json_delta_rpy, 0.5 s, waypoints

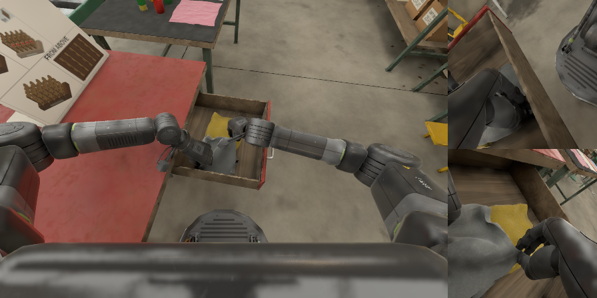R 457 -42 724, 4 1 -100, 93 38 4, 0, tips 15 49 119, 23 59 125, 4 57 125, -13 51 122, -27 54 110. L 349 91 699, 3 15 -99, 18 97 16, 0, tips 11 -43 124, 22 -48 125, 5 -53 125, -13 -47 122, -27 -48 109. Base. Head 0 57. Camera 104 0 1309, 46 0 -89, 0 -100 0

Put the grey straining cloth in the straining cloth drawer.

{"right": {"position": {"x": 24.1, "y": 7.5, "z": -7.1}, "rotation": {"roll": -0.4, "pitch": 1.6, "yaw": 5.8}, "thumb": {"thumb_x": 5.5, "thumb_y": 27.1, "thumb_z": -17.7}, "index": {"index_x": -3.4, "index_y": -24.8, "index_z": -12.0}, "middle": {"middle_x": 0.8, "middle_y": -12.7, "middle_z": -6.5}, "ring": {"ring_x": 0.0, "ring_y": -0.1, "ring_z": 0.0}, "little": {"little_x": -0.1, "little_y": -0.1, "little_z": 0.0}}, "left": {"position": {"x": -0.1, "y": 0.1, "z": 0.1}, "rotation": {"roll": 0.0, "pitch": -0.1, "yaw": 0.0}, "thumb": {"thumb_x": 10.8, "thumb_y": -41.6, "thumb_z": -27.2}, "index": {"index_x": -3.8, "index_y": 24.4, "index_z": -13.3}, "middle": {"middle_x": 0.5, "middle_y": 14.0, "middle_z": -6.8}, "ring": {"ring_x": 0.0, "ring_y": 0.2, "ring_z": -0.1}, "little": {"little_x": -0.4, "little_y": -0.7, "little_z": 0.0}}, "head": {"pan": 0.1, "tilt": 0.0}}
